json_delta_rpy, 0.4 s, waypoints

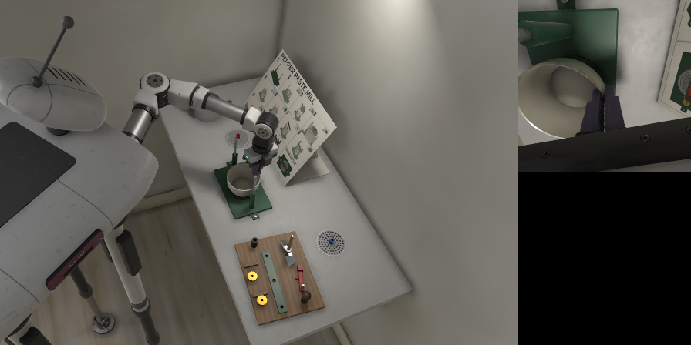R 672 -223 69, -7 2 -100, 91 -40 -7, 4. Camera -199 -634 1304, 56 26 -79, 52 -85 9

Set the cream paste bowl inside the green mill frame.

{"arm": {"position": {"x": -0.1, "y": 0.1, "z": -5.6}, "rotation": {"roll": 0.3, "pitch": 0.0, "yaw": 0.0}, "grip": 0.00}}
